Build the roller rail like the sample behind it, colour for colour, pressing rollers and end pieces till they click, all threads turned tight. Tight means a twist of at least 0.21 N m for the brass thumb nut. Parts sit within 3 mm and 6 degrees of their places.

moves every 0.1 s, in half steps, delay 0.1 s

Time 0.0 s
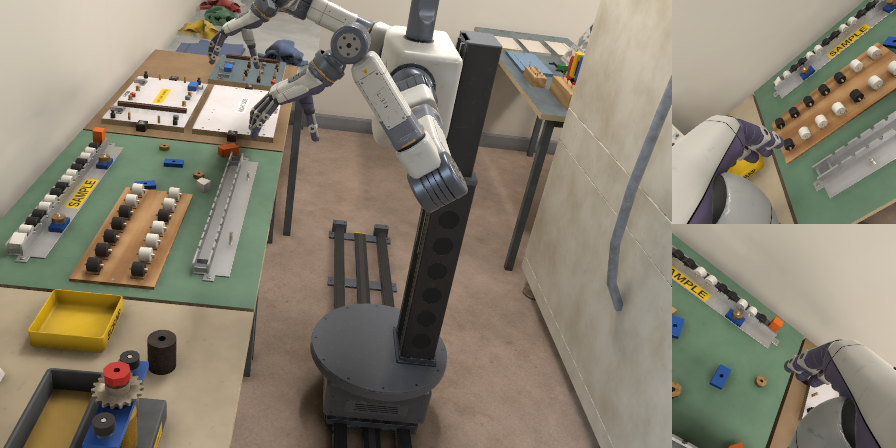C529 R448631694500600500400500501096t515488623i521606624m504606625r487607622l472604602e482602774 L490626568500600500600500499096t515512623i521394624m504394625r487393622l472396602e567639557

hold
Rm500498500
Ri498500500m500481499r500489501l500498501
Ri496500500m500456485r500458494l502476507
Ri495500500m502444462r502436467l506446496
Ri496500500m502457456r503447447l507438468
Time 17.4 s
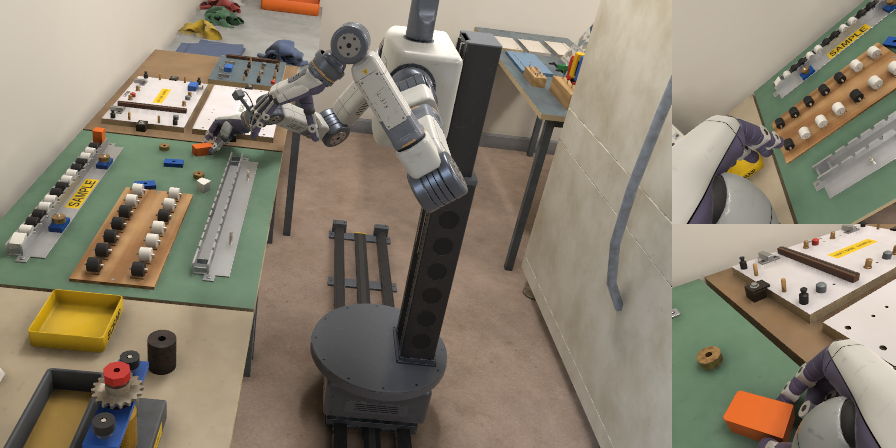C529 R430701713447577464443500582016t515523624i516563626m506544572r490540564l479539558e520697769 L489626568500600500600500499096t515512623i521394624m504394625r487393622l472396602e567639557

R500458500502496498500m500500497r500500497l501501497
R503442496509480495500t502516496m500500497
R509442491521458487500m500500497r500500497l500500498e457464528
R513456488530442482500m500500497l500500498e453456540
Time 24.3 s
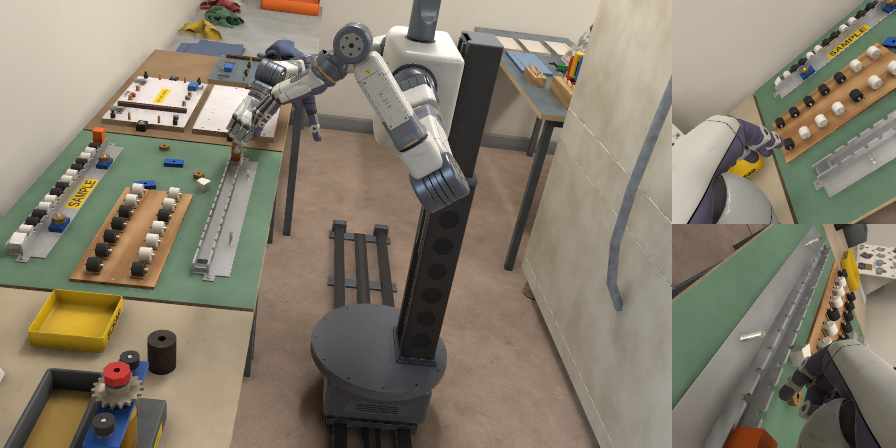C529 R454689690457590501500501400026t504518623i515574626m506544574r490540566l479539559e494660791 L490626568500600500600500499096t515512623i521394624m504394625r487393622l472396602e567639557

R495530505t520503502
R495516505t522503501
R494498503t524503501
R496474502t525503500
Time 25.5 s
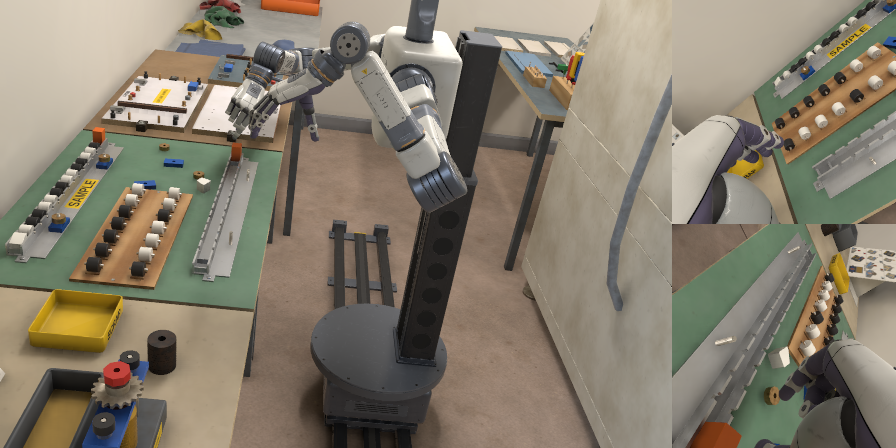C529 R453678691459591500500500400025t516519624i515574626m506544574r490540566l479539559e491654791 L489626568500600500600500499096t515512623i521394624m504394625r487393622l472396602e567639556

Rt499500500 B500505500
B500512500
B500522500
B500531500
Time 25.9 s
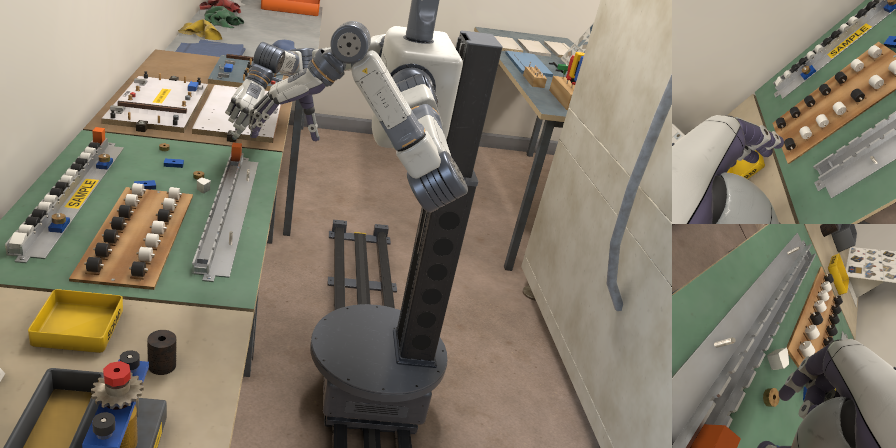C529 R453678689459591500500500400025t515519624i515574626m506544574r490540566l479539559e491654787 L489626566500600500600500499096t515512623i521394624m504394625r487393622l472396602e567639552

B500541500
B500548500
B500554501
B499560501
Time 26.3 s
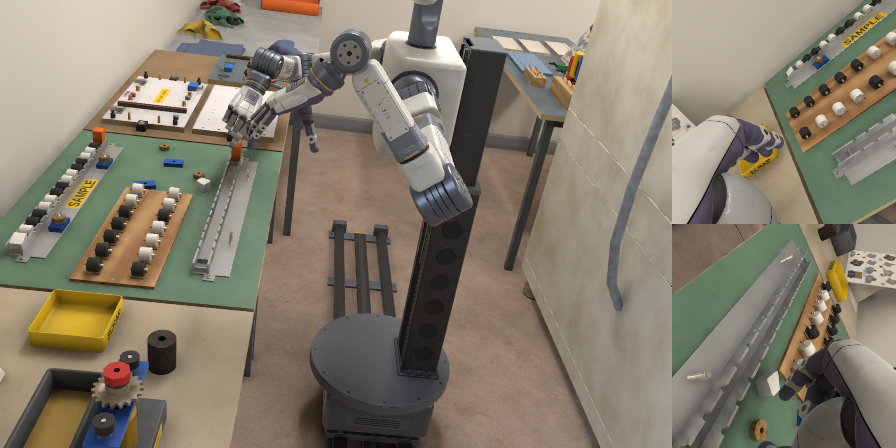C529 R453678671459591500500500400025t515519624i515574626m506544574r490540566l479539559e491654768 L489626548500600500600500499096t515512623i521394624m504394625r487393622l472396602e566639533

B499565500
B500569500
B501571500
B500573501
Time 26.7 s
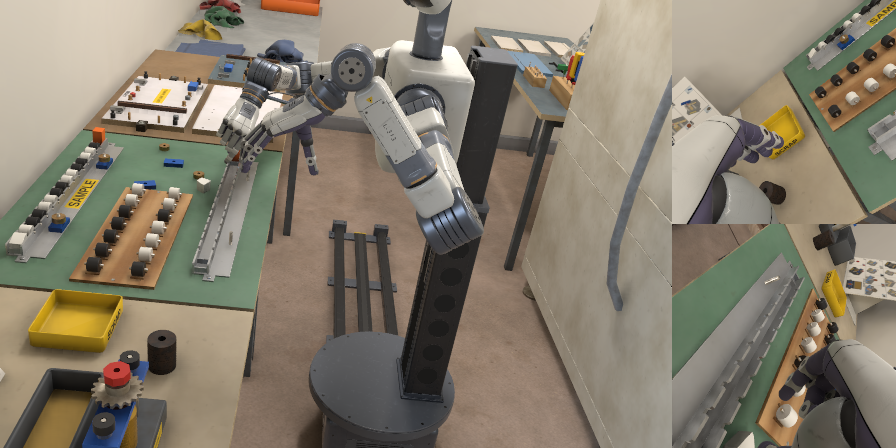C529 R453678643459591500500500400025t515519624i515574626m506544574r490540566l479539559e491654739 L490626520500600500600500499096t515512623i521394624m504394625r487393622l472396602e566639505

B499574500
B500572500
B500570500
B500566501
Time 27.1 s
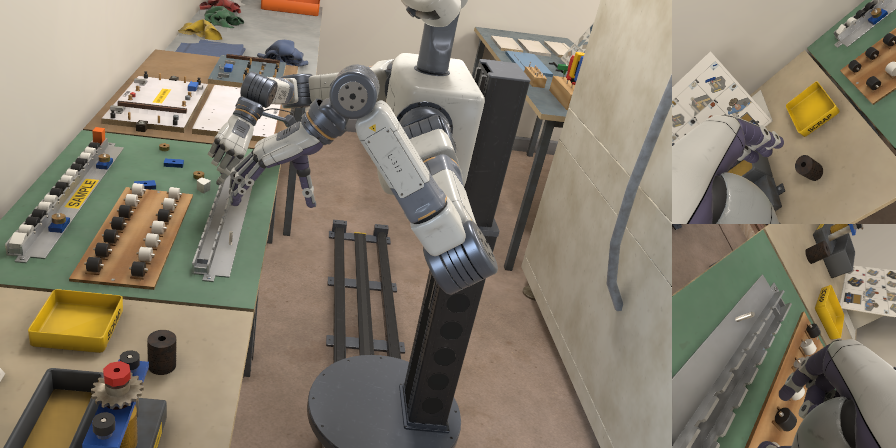C529 R453678612459591500500500400025t515519624i515574626m506544574r490540566l479539559e491654709 L490626489500600500600500499096t515512623i521394624m504394625r487393622l472396602e567639475

B500561501
B500556500
B500550500
B500542500
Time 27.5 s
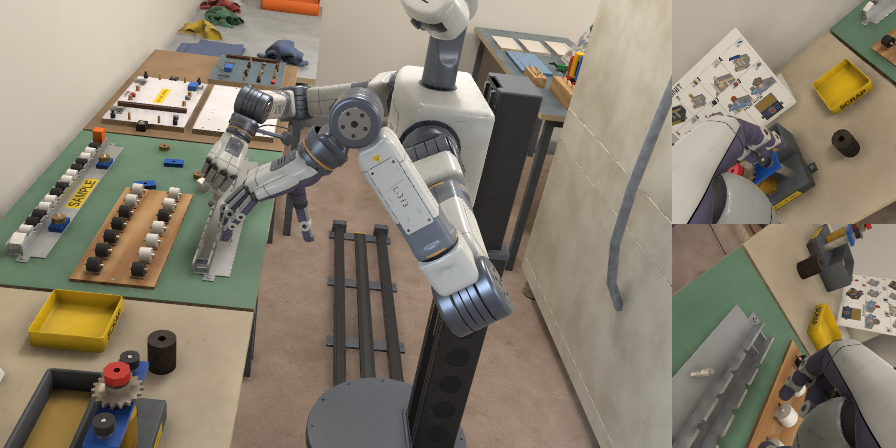C529 R453678587459591500500500400025t515519624i515574626m506544574r490540566l479539559e490654685 L489626464500600500600500499096t515512623i521394624m504394625r487393622l472396602e567639451

B500534500
B500525500
B500515500
hold
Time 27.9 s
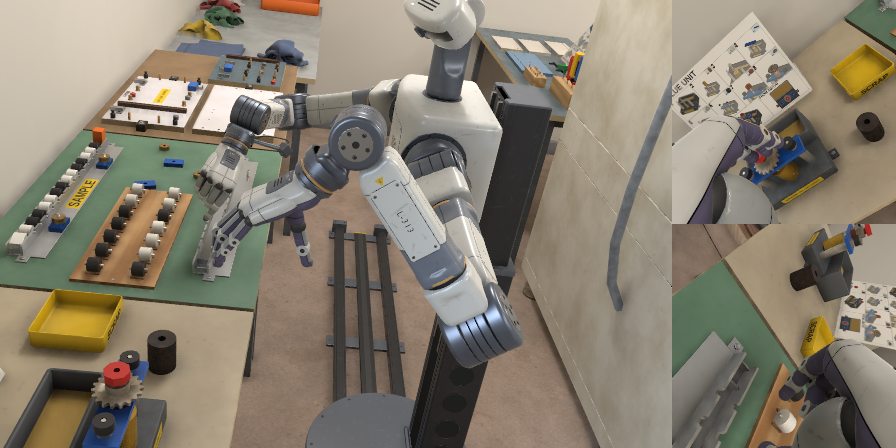C529 R453678574459591500500500400025t515519624i515574626m506544574r490540566l479539559e490654674 L489626451500600500600500499096t515512623i521394624m504394625r487393622l472396602e567639440

hold
hold
hold
hold
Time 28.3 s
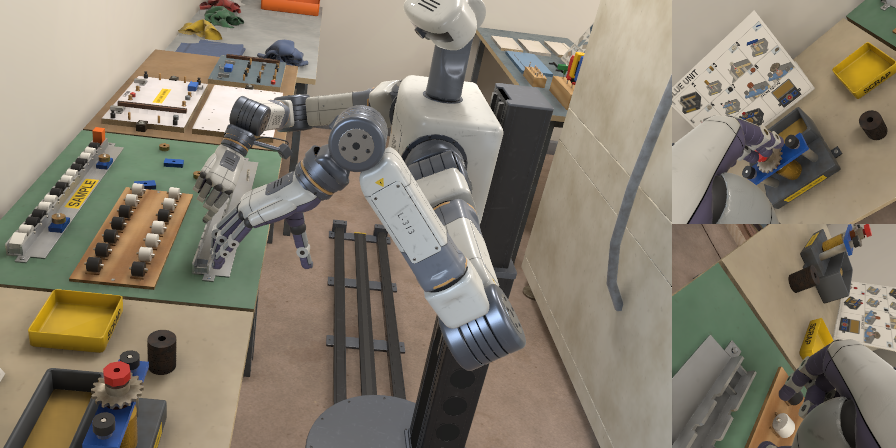C529 R453678574459591500500500400025t515519624i515574626m506544574r490540566l479539559e490654674 L489626452500600500600500499096t515512623i521394624m504394625r487393622l472396602e567639440

hold
hold
hold
R497504521501516504500t500495500i500505500
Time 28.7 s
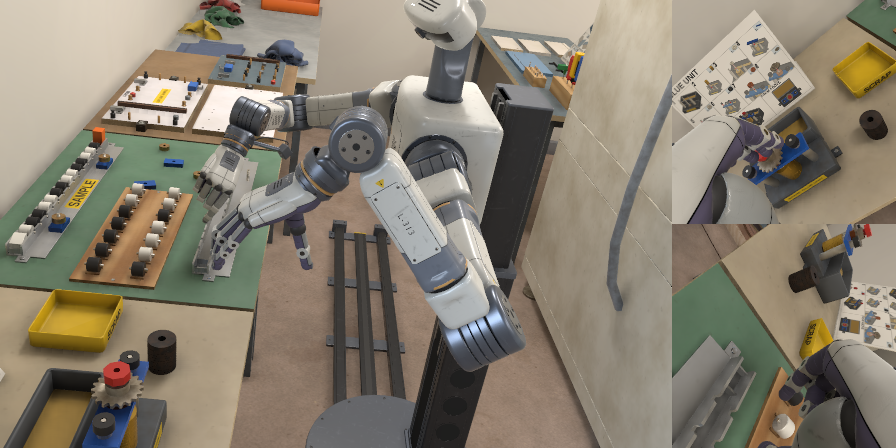C529 R453678574459591500500500400025t515519624i515574626m506544574r490540566l479539559e490654674 L489626451500600500600500499096t515512623i521394624m504394625r487393622l472396602e567639440

R492508543503534508500t500490500i500510500
R487512568504554512500
R482514581504564514500
R479518589506572515500
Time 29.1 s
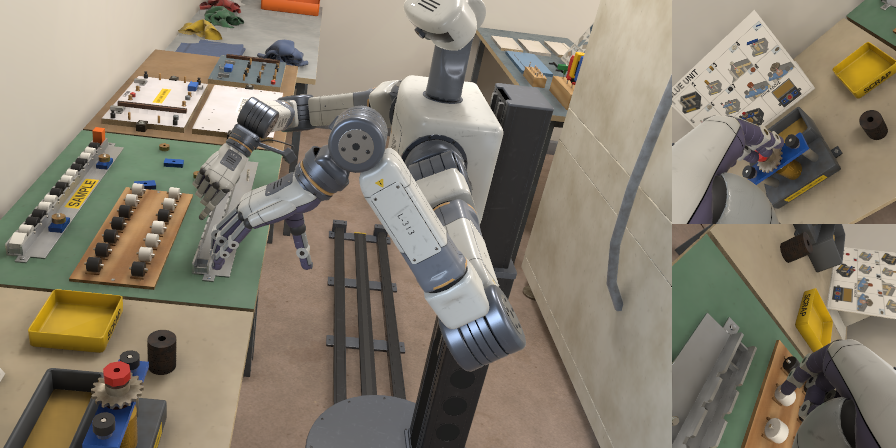C529 R451679584456589513473501404038t515511625i515583626m506544574r490540566l479539559e495656680 L489626451500600500600500499096t515512623i521394624m504394625r487393622l472396602e567639440

R478518592510574515500
R476516592512574515500
R476516592514574512500
R474518592513574510500
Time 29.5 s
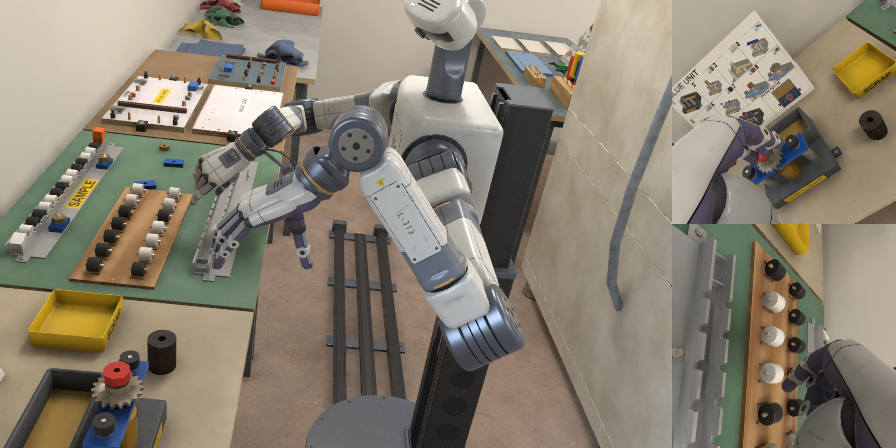C529 R446683604461583540429501430040t515509624i515584626m506544574r490540566l479539559e498660681 L489626451500600500600500499096t515512623i521394624m504394625r487393622l472396602e567639440

R474518592515574508500
R474518592517574506500
R473518590519572504500e487500479
R474516582516564502500e482484486
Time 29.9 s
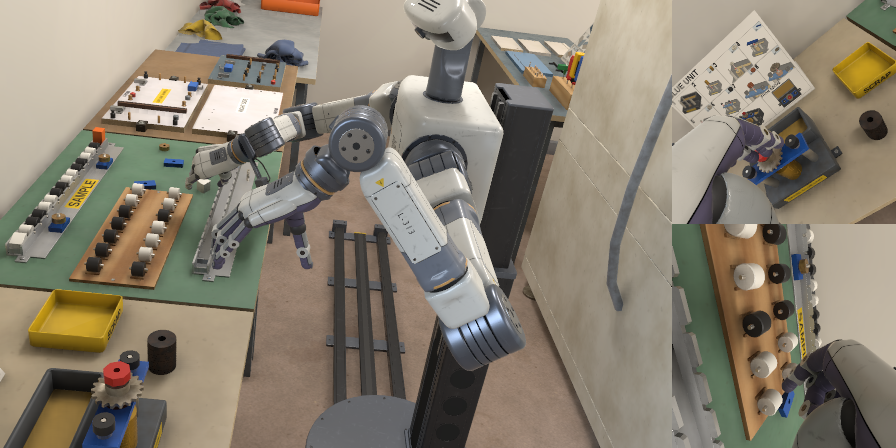C529 R442686624484576563403501475040t515509624i515584626m506544574r490540566l479539559e496662678 L489626451500600500600500499096t515512623i521394624m504394625r487393622l472396602e567639440

R476514568514554500500e463430495
R480514563514550498500e452384500
R476512578514558498500e453370492
R475518586514564498500e463396479
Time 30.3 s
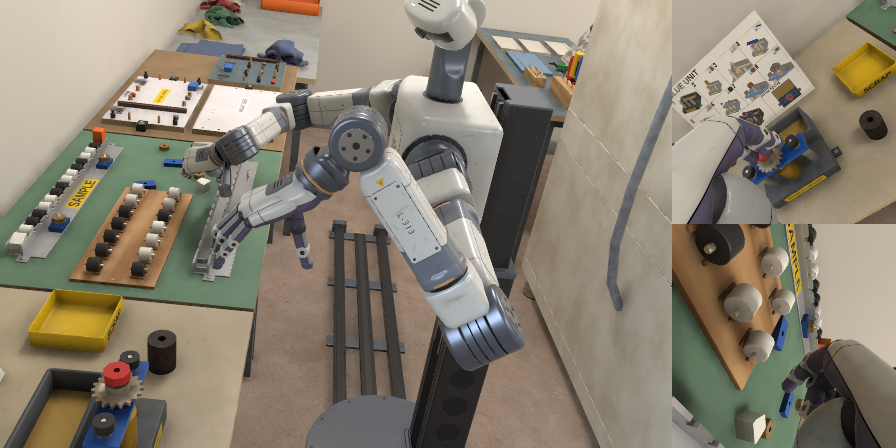C529 R439689639511569572401502514040t515509624i515584626m506544574r490540566l479539559e488643677 L489626451500600500600500499096t515512623i521394624m504394625r487393622l472396602e567639440

R480530565510550501500e474440473
R489538536506528501500e485476478
R498528512
hold
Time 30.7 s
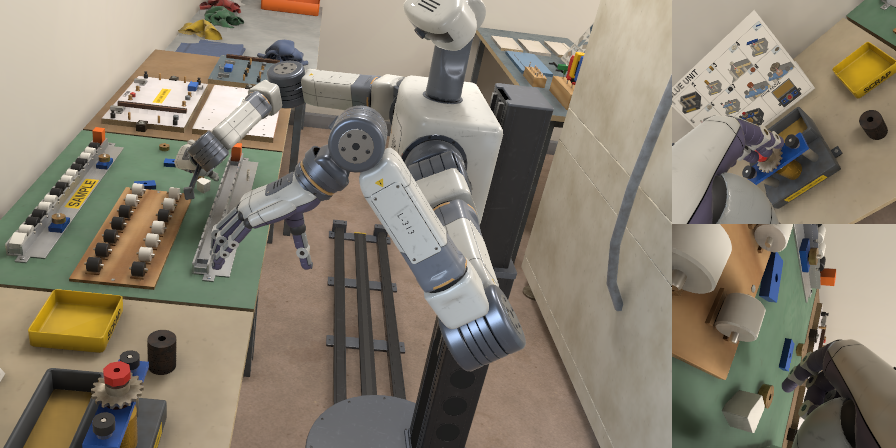C529 R436695651533564569410500543040t515509624i515584626m506544574r490540566l479539559e485635673 L489626451500600500600500499096t515512623i521394624m504394625r487393622l472396602e566639440

hold
hold
R498514498t500506500i500496500e497496494
R498526498500498498500e494496489
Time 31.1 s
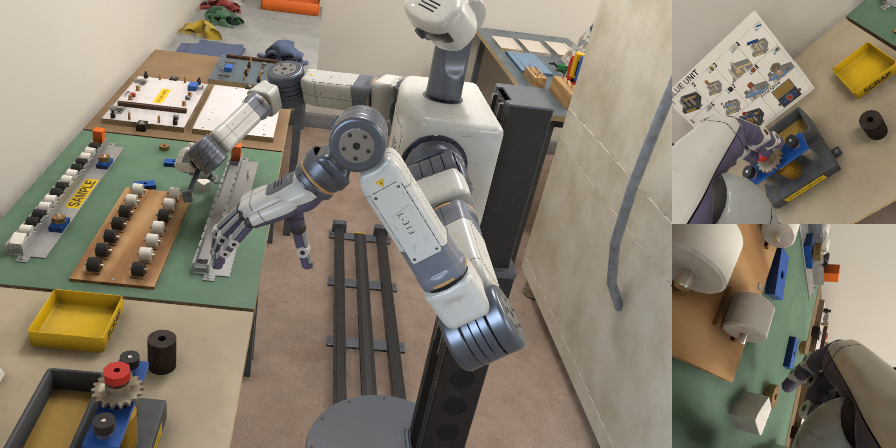C529 R436695651532565569410500543040t515509624i515584626m506544574r490540566l479539559e485635673 L489626451500600500600500499096t515512623i521394624m504394625r487393622l472396602e566639440

R498530498t500506500i500496500e494502487
R498526500t500504500i500495500e497506492
R498520500t500503500i500495500
Rt500503500i500495500
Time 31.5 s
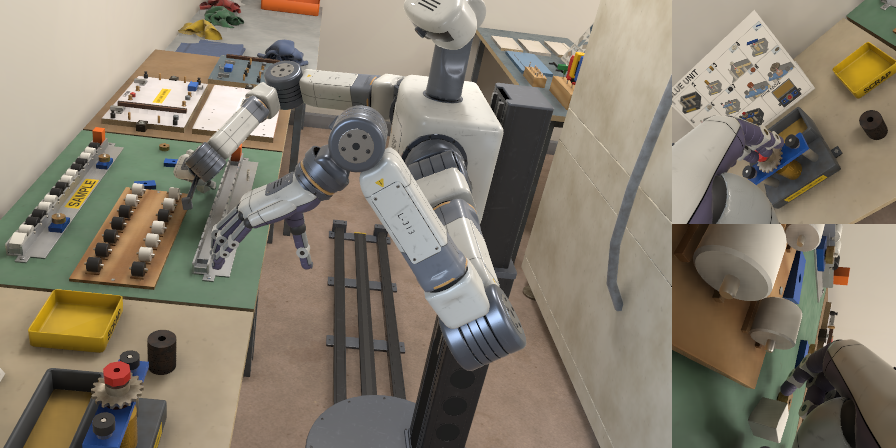C529 R436701651532564570409500542030t515516625i515579626m506544574r490540566l479539559e484636671 L489626451500600500600500499096t515512623i521394624m504394625r487393622l472396602e567639440

R500504498t500503500i500494500
Rt500504500i500494500
Rt500504500i500494500
Rt500504500i500494500
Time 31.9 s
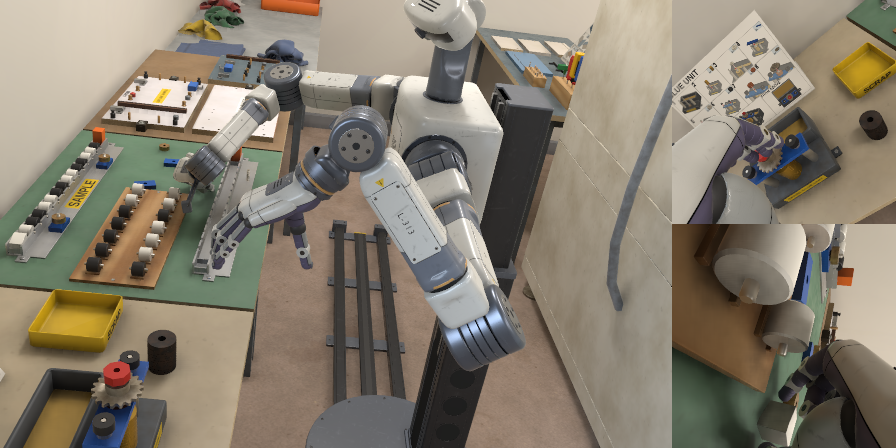C529 R436702650532564569409500542023t515520625i515572626m506544574r490540566l479539559e484636670 L489626451500600500600500499096t515512623i521394624m504394625r487393622l472396602e566639440

Rt500505500i500494500
Rt500505500i500494500
Rt500505500i500494500
Rt500502499i500496499
